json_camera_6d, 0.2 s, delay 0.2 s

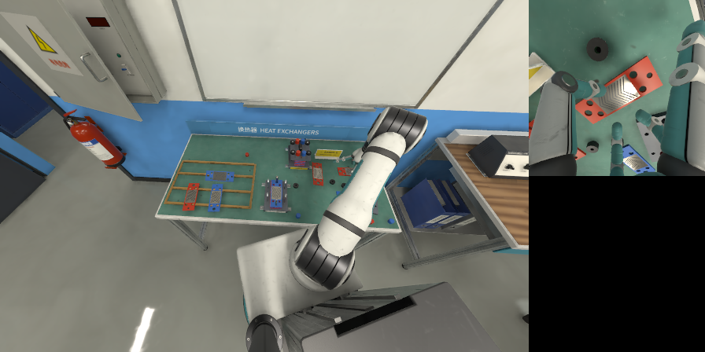R 512 -40 997, 0 58 82, -6 82 -58, 61, tips 0 -38 140, 113 -36 129, 23 31 140, -22 31 140, -113 -36 130. Base. Camera 829, 0 -58 -82
{"arm": {"position": [0.512, -0.040, 0.997], "rotation": [0.998, 0.047, -0.030, -0.055, 0.815, -0.576], "gripper": 0.061, "thumb": [0.000, -0.038, 0.140], "index": [0.113, -0.036, 0.129], "middle": [0.023, 0.031, 0.140], "ring": [-0.022, 0.031, 0.140], "little": [-0.113, -0.036, 0.130]}, "base": [0.000, 0.000, 0.000]}

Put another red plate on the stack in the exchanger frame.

{"arm": {"position": [0.511, -0.037, 0.999], "rotation": [0.998, 0.051, -0.032, -0.060, 0.815, -0.576], "gripper": 0.061, "thumb": [0.000, -0.038, 0.140], "index": [0.113, -0.037, 0.129], "middle": [0.023, 0.032, 0.140], "ring": [-0.022, 0.032, 0.140], "little": [-0.113, -0.036, 0.130]}, "base": [0.000, 0.000, 0.000]}
